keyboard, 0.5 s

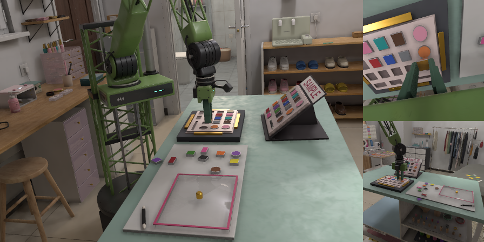R 55 446 1187, 0 100 -1, -20 0 -98, 25. Base. Camera 495, -3 34 94, 100 10 0

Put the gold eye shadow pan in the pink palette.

> d40 w106 e1 x25
